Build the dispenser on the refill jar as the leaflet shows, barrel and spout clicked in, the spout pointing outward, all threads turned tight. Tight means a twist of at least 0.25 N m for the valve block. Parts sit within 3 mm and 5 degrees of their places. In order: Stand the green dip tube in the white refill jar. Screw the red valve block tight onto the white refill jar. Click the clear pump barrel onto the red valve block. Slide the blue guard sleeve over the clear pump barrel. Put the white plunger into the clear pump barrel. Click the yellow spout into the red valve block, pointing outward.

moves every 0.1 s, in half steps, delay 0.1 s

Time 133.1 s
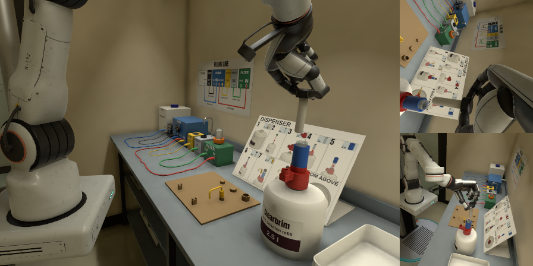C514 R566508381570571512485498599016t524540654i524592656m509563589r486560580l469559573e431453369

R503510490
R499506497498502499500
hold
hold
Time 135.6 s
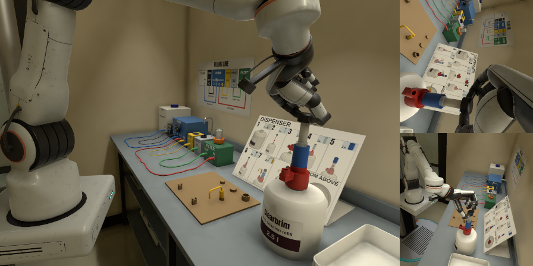C514 R568522378570571510486500599016t524540654i524592656m509563589r486560580l469559573e433454368

R497516498
R498516499
R497516501
R497514501
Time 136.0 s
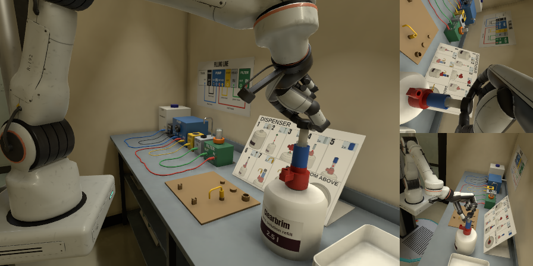C514 R568526378570571510487499599016t524540654i524592656m509563589r486560580l469559573e434454368

R498514499
R498514499
R497512498
R498508499
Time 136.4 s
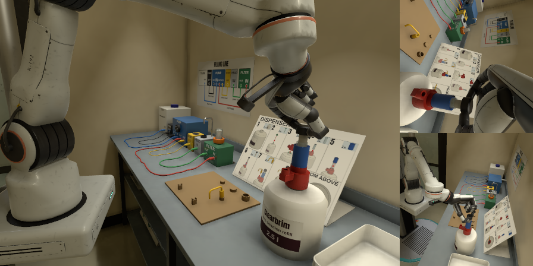C514 R568529378570571510487499599016t524540654i524592656m509563589r486560580l469559573e435454368

R498504499t500506499i501492497m500501499r499501499
R497504501
R497504501
R498504499
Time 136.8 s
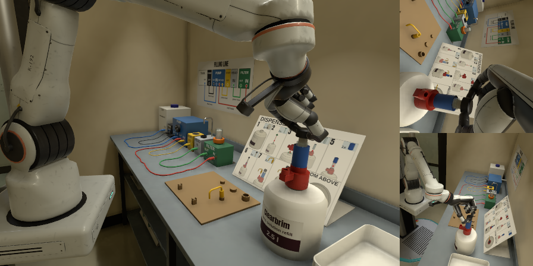C514 R567531378570571510487500599017t524540655i524591656m509564589r485561579l469559573e435455368

R498502499
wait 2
R498500499t500503499i500496499
Rt501500500i500499500
Rt500499500i500501500
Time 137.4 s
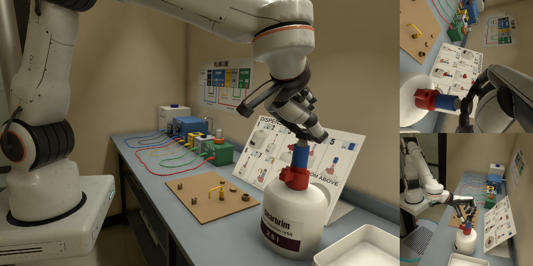C514 R568532378570571510487500599017t524539655i524592656m509564589r485561579l469559573e436455367

Rt500498500i500502500
Rt500498500i500502500
Rt500497500i500502500
Rt499493502i499508501m500498506r500500504l501498503
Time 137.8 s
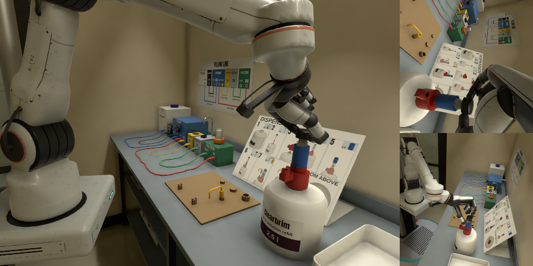C514 R568532378570571510487500599021t524537655i524594656m509564589r485561579l469559573e436455367

Ri499508502m500497510r500498505l501496505
Rm500497511r500497510l501498507
Rt500499500m500500509l500499504
Rm500501506r500501505l500500502
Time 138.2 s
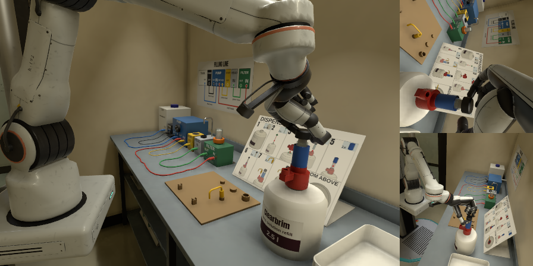C514 R568532378570571510487500599030t523530657i523602658m509561600r486558588l469556579e436455367

Rr500500503l501500502
Rm500500502r500500503l501500502
Rl501500502
Rr500499502l500500503
hold
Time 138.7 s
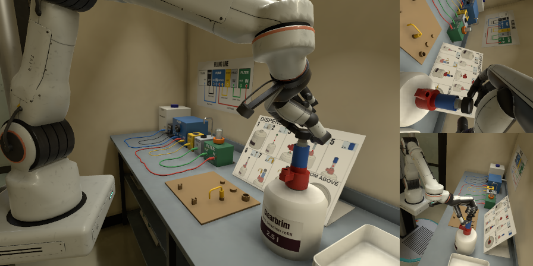C514 R568532378570571510487500599030t523530657i523602658m509562605r486558593l470556582e436455367

hold
Rl501500501
R496494500
R494488499
R491480500
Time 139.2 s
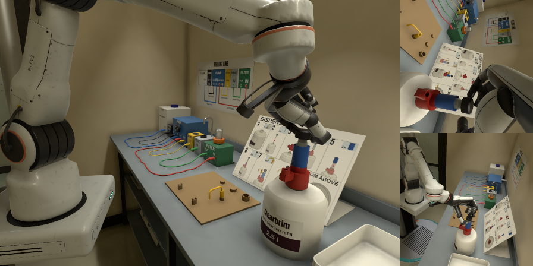C514 R567532378570571510487500599030t523530657i523602658m509562605r486557594l470556585e435455367

R491474500
R489470499
R490472497
R489472499
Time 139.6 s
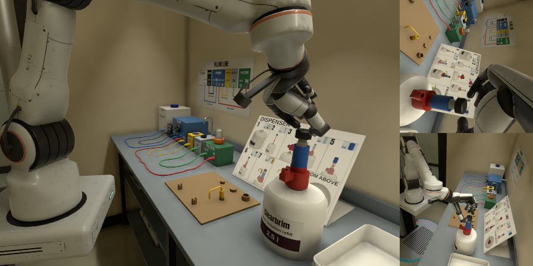C514 R566527378570571510487500599030t523530657i523602658m509562605r486557594l470556585e433454368

R489470499
R491472500
R491476500
R493484501
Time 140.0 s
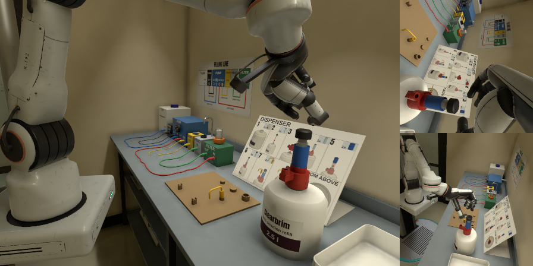C514 R564521377570571510487500599030t523530657i523602658m509562605r486557594l470556585e430453369

R496490500
hold
hold
hold
Rt500497505i498505507
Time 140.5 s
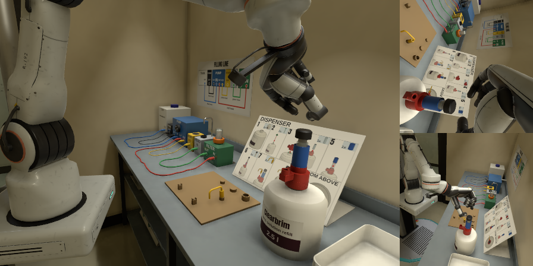C514 R563519377570571510486500599030t523530657i523602658m509562605r486557594l470556585e429453369

Rt500485516i497519517
Rt503469519i498535517
Rt500464512i501532509
Rt500473502
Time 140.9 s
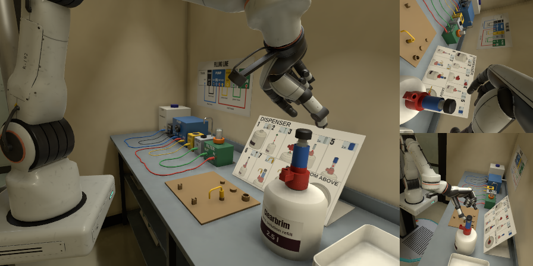C514 R563519377570571510486500599072t525505676i520634678m509562605r486557594l470556585e429453369

Rt497488498i501509498
Rt498494498
hold
hold
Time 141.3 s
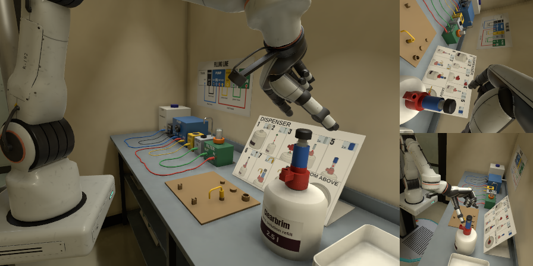C514 R563519377570571510486500599098t522485675i522646677m509562605r486557594l470556585e429453369

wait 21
R482504499497498498500t500507502i500498501
R462510499495496497500t500513502i500492501
R440524505492492498500t500517501i500488501
R430538514492490498500t499512500i499488500
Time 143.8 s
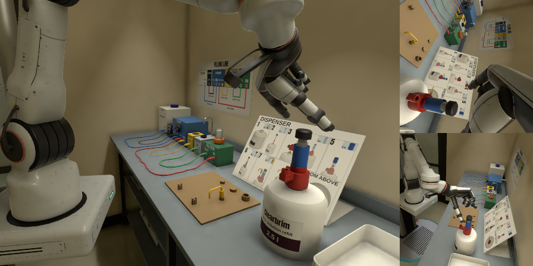C514 R560520377571570509485502599089t522491677i522641678m509562605r486557594l470556585e426452370

R432556528494488499500t499510500i499490500
R439566539497486501500t500511500i500490500
R449572547501486503500t500512500i500490500
R453574552503486504500t500510500i500490500
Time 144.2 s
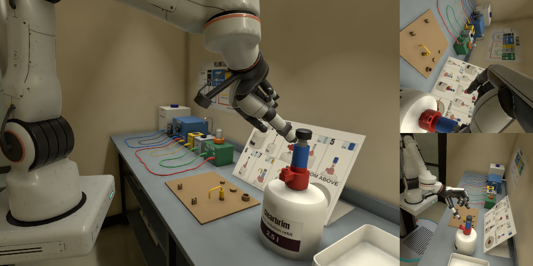C514 R546531383571569512477506597064t521508677i521626678m509562605r486557594l470556585e417450373

R457572552503486504500t500510500i500490500
R458574554503484504500t500509500i500489500
R458572554503486502500t500502500i500496500
R457574556505486503500t500508499i501490499m500500498r500501498l500500499
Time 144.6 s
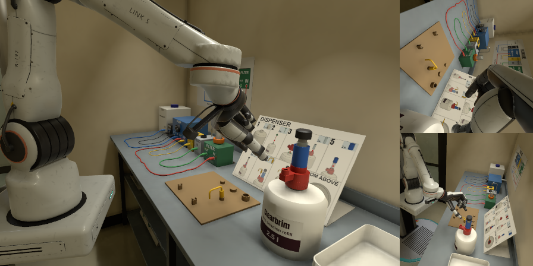C514 R536548395568570520467505594044t521522677i521612678m509562605r486557594l470556585e418450373

R455574555505488503500t500500499i500496500m500501500r500500499l501500500
R458572554505488503500t500503500i500498500m500500501
R454572554503488502500t501512499i501488498m500500499r500500498l500500499
R455572553504488500500t500501501i500500499m500500501r500500501l500500501
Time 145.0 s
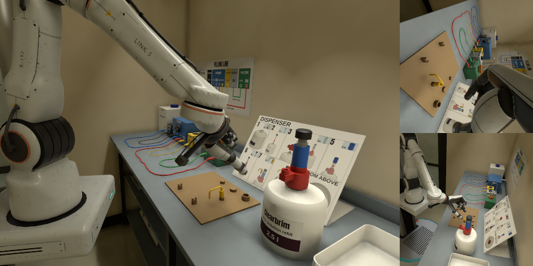C514 R527564408565570528459502591038t521525676i521606678m509562605r486557594l470556585e423451374

R458572547504488500500t500498500i500504500m500500501r500500501l500500501
R463574541503490499500i499507501
R477558529
R490540517
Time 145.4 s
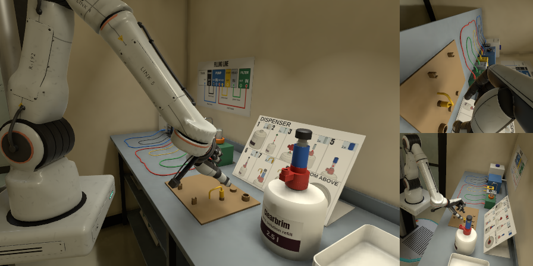C514 R518580418563570534452500588035t522527676i522606678m509562606r486557594l470555585e431453374

R497518505502498501500
hold
hold
R500500500
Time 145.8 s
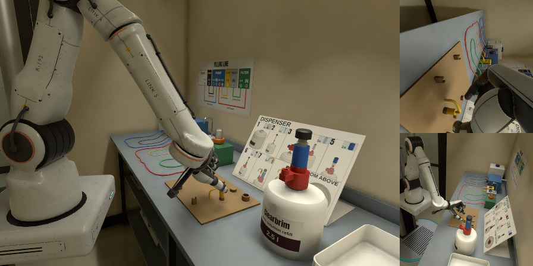C514 R517586421562570536451500587036t522527676i521606678m509562606r486557594l470556585e436454375

Rt500503500i500498500
R502502501501500498500t500505500i500495500
R503506502
R507510504501502498500t500504500i500495500
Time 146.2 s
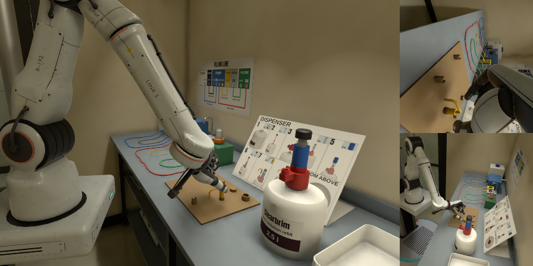C514 R517586421563569536450500587032t522530676i521604678m509562606r486557594l470556585e436454375

R507510504502502497500t500503500i500495500
R507510504t500501500i500498500l500500499
R508510502t500508499i501491498m500500497r500501497l501500497
R507514504501500498500t500499500i500499500m499500500r500500499l501500500
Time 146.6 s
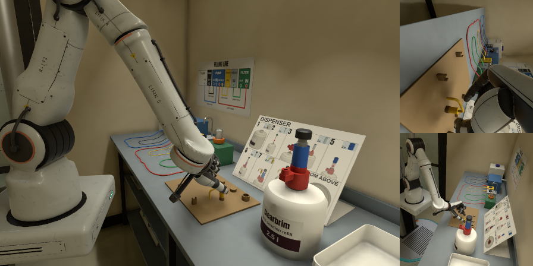C514 R519589422564568536451500587025t522534676i522599678m509562606r486557594l470556585e440456375

R507518504t500506499i500492499m500500498r500500498l501500499
R507522504t500497501i499503501m500500502r500500502l500500501
R507522504t500498501l500500501
R503512502
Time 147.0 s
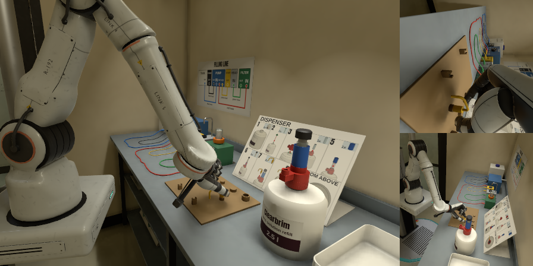C514 R521593423564567536451500587019t522538676i522594677m509561604r486557592l470556583e445458375

hold
hold
Rt500504500i500497500
Rt500506500i500495500
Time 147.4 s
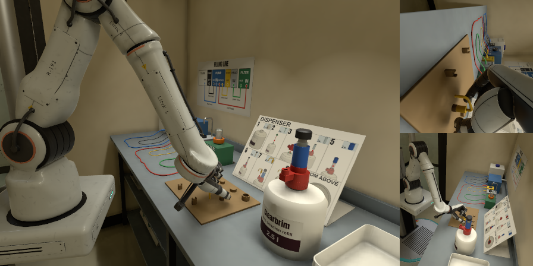C514 R522594423564567536451500587024t522535677i522598678m509561606r486557594l470555585e446459375

Ri500495500
Rt500505500i500495500
Rt500504500i500495500
Rt500504500i500494500
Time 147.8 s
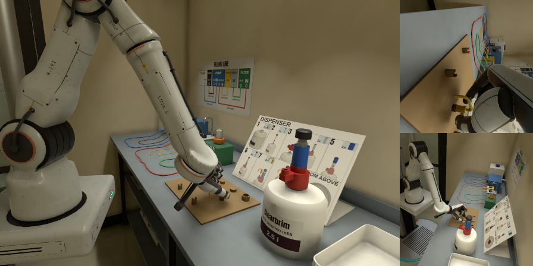C514 R522594423564567536451500587014t522541677i522593678m509561606r486557594l470555585e446459375

Rt499504500i500494500
Rt499504500i500494500
Rt500504500i501494500
Rt500505500i501494500
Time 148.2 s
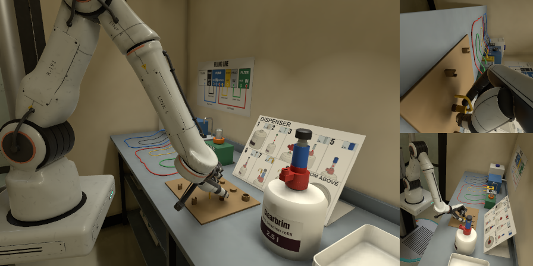C514 R522594423564567536451500587005t521547677i522585678m509561606r486557594l470555585e446459375

Rt500505500i501494500
Rt501507498i501492497m500500498r500500498l500500499
Rt502515494i503484493m500500495r500500496l501500496
Rt503522491i504478490r500500496
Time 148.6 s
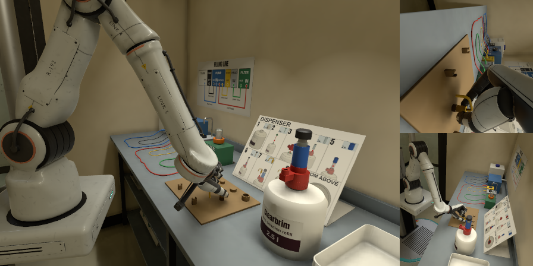C514 R522594423564567536451500587001t521549677i523581679m509561605r486557594l470555584e446459375

Rm500500495r500500496l501501496
R498490499t502521493i503479492m500500495r500500496l501501496
R498480499r500500496
R498474499m500500496r500501496l500501497
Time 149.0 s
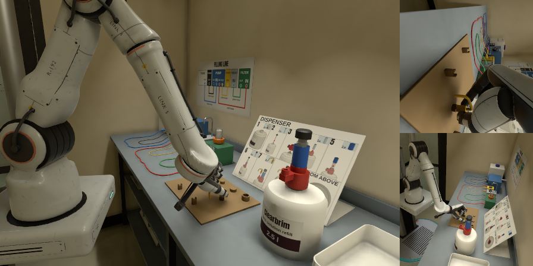C514 R522594423564567536451500587000t521550676i523580678m509562598r486557588l470556579e446459375

R498472499m500500496r500501496l500501497
R498464499
R498462499t503521493m500500496r499501497l500501497
R498474499
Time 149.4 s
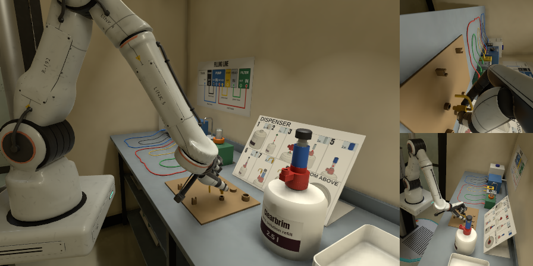C514 R522588423565567536451500587000t521550676i523580678m509562594r486558583l470558575e440456375

Rm500501497r499502498l500501498
hold
hold
R500498500m500501499r500502498
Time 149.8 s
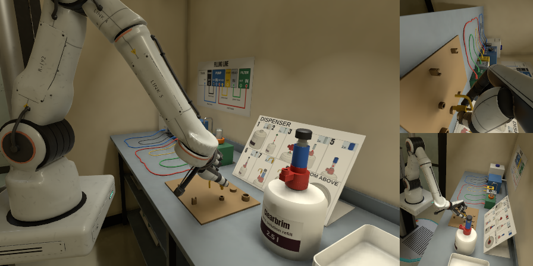C514 R522584423564567536451500587001t521550676i523580678m509563590r486560581l469559573e438455375

hold
R501498498
hold
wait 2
R502486497
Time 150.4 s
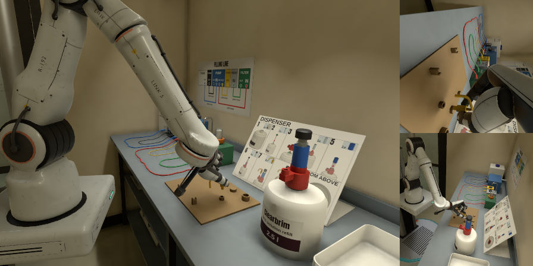C514 R522584423564567536451500587001t521550676i523580678m509564589r486561579l469559572e438455375

R506472490500502500500
R517454470498504499500
R528442454
R536432440498502499500
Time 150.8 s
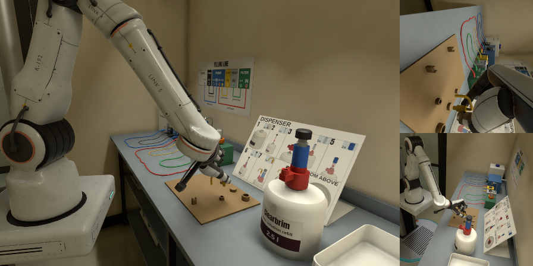C514 R524579420565567535453500588001t521550676i523580678m509564589r486561579l469559572e434454375

R539430430497502501500
R539426426499502502500
R537426425500500504500
R537428425500500504500
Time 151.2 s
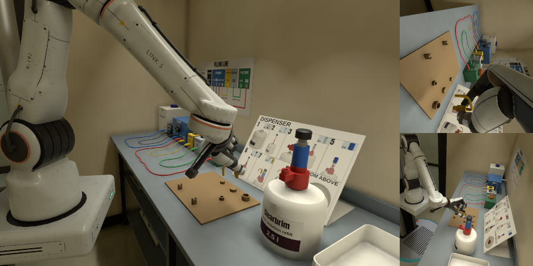C514 R532564406565568534453501588001t521550676i523580678m509564589r486561579l469559572e429452372

R538428423499500506500
R539430421498498508500
R542432420498498508500
R546442425498502508500
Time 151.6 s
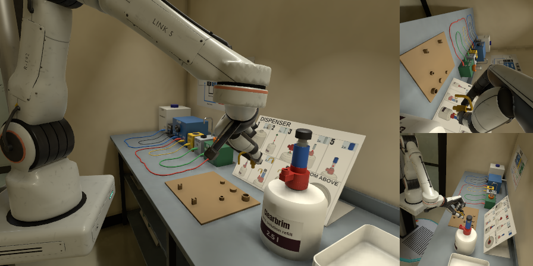C514 R540548390562571535452498588001t521550676i523580678m509564589r486561579l469559572e432453368

R552450431499504506500
R551468446
R546484459501502503500
R529500477500504500500
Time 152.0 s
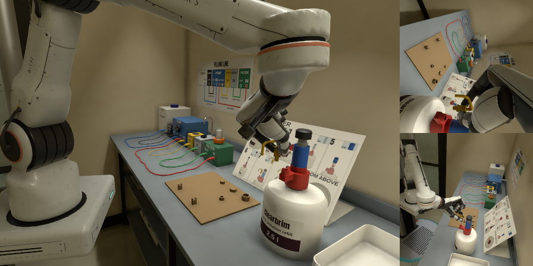C514 R549538376558574534453497588001t521550676i523580678m509564589r486561579l469559572e440457362

R514508492
R503506499
hold
hold
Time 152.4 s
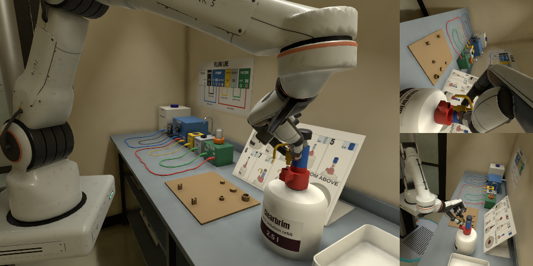C514 R554539372558574534454496589001t521550676i523580678m509564589r486561579l469559572e444460360

hold
hold
R497498501
R495498502
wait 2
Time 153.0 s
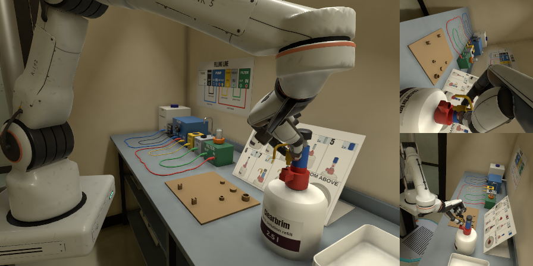C514 R554539372559574533454496589001t521550676i523580678m509564589r486561579l469559572e444459361

hold
R497504501502500501500
R495510502501498503500
R496510500
R497506501
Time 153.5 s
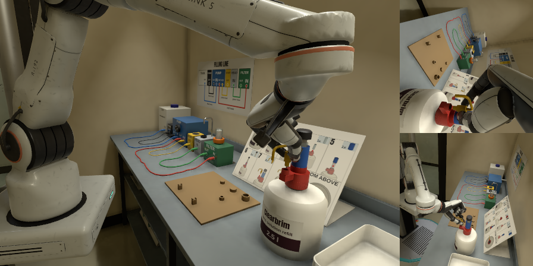C514 R554540372558574534454496589001t521550676i523580678m509564589r486561579l469559572e444460360

R497506501
R497506501
R498506499
R498506499
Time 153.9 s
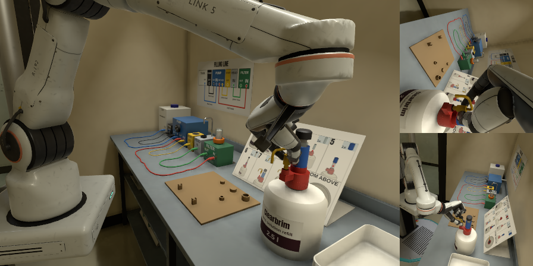C514 R554542373558574534454496588001t521550676i523580678m509564589r486561579l469559572e445460360

R497508501
R499506502
hold
R497500501
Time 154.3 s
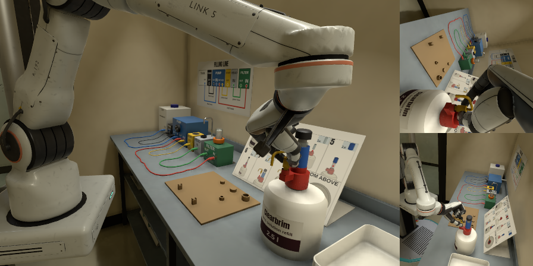C514 R554544372557574534454495588001t521550676i523580678m509564589r486561579l469559572e445460360

hold
hold
R497504501502504497500
R497508501504506493500
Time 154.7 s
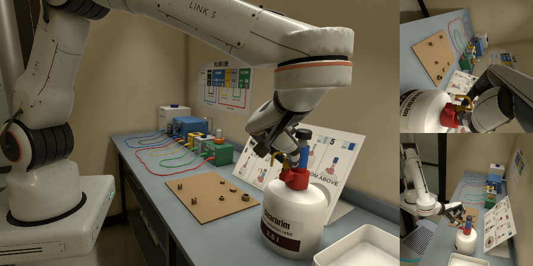C514 R553544372558574534454496588001t521550676i523580678m509564589r486561579l469559572e445460360

R496510500505504496500
R497510501
R499512502500500500500t505521493
R499516502
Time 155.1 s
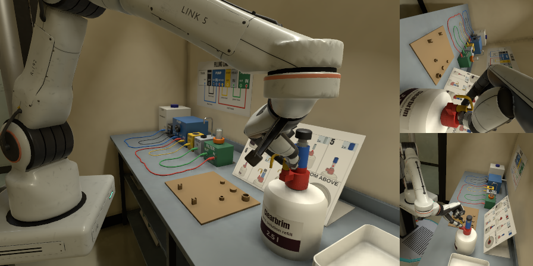C514 R553545372561572534456495590001t520550676i523580678m509564589r486561579l469559572e444459360

R499520502
R499522502
Rt504521493
hold
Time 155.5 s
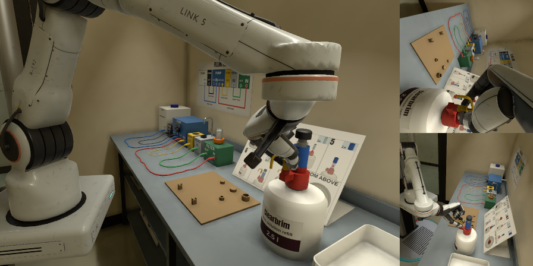C514 R553546372562571534456495590001t520550676i523580678m509564589r486561579l469559572e444459360

R500512504
R500504504
R500496504
R501490503
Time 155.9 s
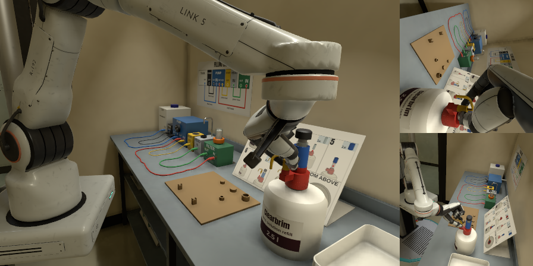C514 R553545372561572534456495590001t520550676i523580678m509564589r486561579l469559572e444459360

hold
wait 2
R498496503t501511497i502489496
R498498503t499500500i500499500
Rt500499500i500501500
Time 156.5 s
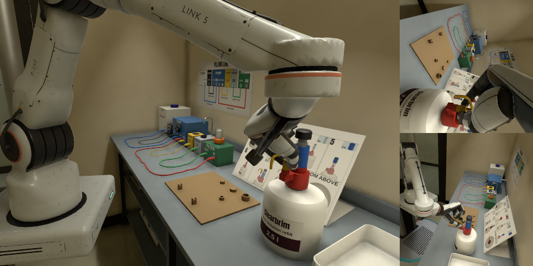C514 R553545372561572534456495590001t521550676i523580678m509564589r486561579l469559572e444459360

Rt500499500i499502500
Rt500499500i499502500
Rt500498500i499503500
Rt500492500i499510500m500498504r500498505l501498504
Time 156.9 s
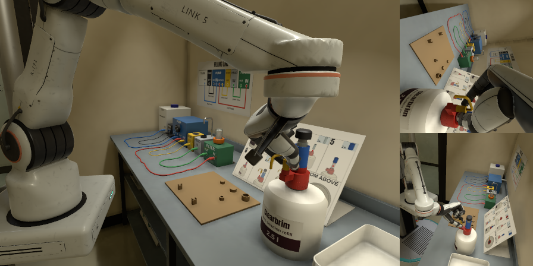C514 R553545372561572534456495590005t521547676i522582678m509564589r486561579l469559572e444459360

R498496499t501485500i499515500m500499505l500498505
R497490498t500489500i499513500m500499510r500498509l501498508
R495482497t500495500m499500507r500498507l501499506
R490474497r500500505l501499505
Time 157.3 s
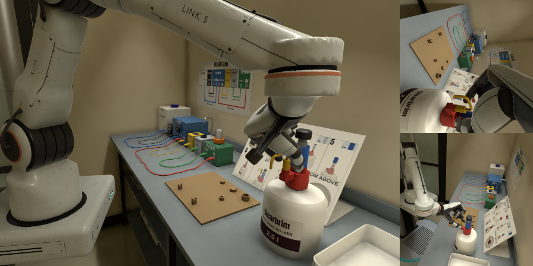C514 R553544372561572534456495590025t521534676i521597678m509562596r486559586l469556578e444459360

R490470497m500500503r500500503
R490470494m500500503r500500503l500500502
R490470494m500500503l500500502
R491468495m500500503r500499502
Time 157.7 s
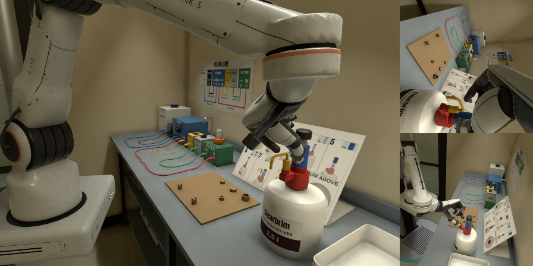C514 R552538372561572534456495590026t521533676i521599678m509562601r486558592l470556583e441458361

R490468497m500500503
R490470497
R491470495
R488470493
